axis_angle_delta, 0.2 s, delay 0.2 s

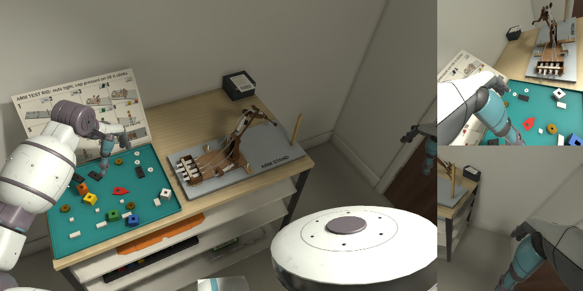R 630 -544 171, 0 0 -100, 100 0 0, 119, tips 21 -14 152, 30 130 154, 6 130 155. L 681 481 172, -16 5 -99, -91 38 17, 119, tips 22 14 152, 30 -130 154, 6 -130 154. Base. Camera -36 240 1015, 66 -9 -75, -10 -99 4

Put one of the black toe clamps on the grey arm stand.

right position: 0.0 0.0 0.0; rotation: 0.91 0.26 0.32 0.1
left position: 2.3 -2.7 -3.5; rotation: -0.15 0.00 -0.99 22.4
base: 0.0 0.0 0.0
